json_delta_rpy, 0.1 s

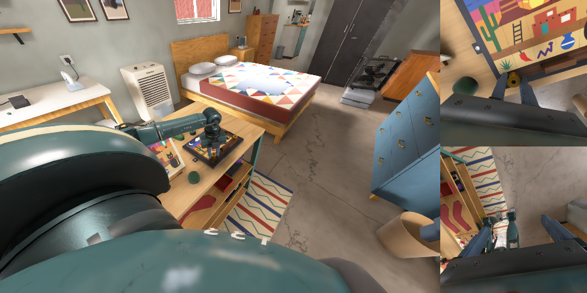R 356 -216 319, 0 0 -100, 0 -100 0, 110. L 448 385 55, 0 -1 -100, 84 -55 0, 27. Base. Head 39 44. Camera 93 52 574, 56 46 -69, 64 -77 0

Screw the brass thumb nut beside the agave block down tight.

{"left": {"position": {"x": 0.4, "y": -0.1, "z": -0.1}, "rotation": {"roll": -0.2, "pitch": -0.2, "yaw": -12.6}, "grip": 0.00}}
